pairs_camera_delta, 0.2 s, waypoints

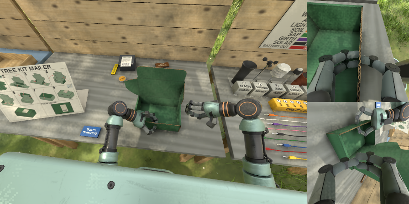R 162 45 580, -72 10 68, -59 -60 -54, 0, tips 0 -6 129, 12 3 130, -12 3 130. L 17 131 662, 77 41 49, -10 83 -54, 0, tips 0 11 129, 12 -4 129, -12 -5 128. Base. Head 7 56. Camera 661, 0 -56 -83

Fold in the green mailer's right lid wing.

R: position x=-14 y=+11 z=+2 rotation rx=-12.5 ry=+0.4 rz=+9.4 grip=+17 thumb thumb_x=+0 thumb_y=-14 thumb_z=+1 index index_x=+0 index_y=+14 index_z=+0 middle middle_x=+0 middle_y=+14 middle_z=+1 | L: position x=+1 y=+8 z=+9 rotation rx=-0.7 ry=+1.2 rz=-0.7 thumb thumb_x=+0 thumb_y=-14 thumb_z=-9 index index_x=+0 index_y=+10 index_z=-5 middle middle_x=+0 middle_y=+8 middle_z=-4 | base forward=+0 left=+0 turn_left=+0.0 | head pan=-0.1 tilt=+0.0
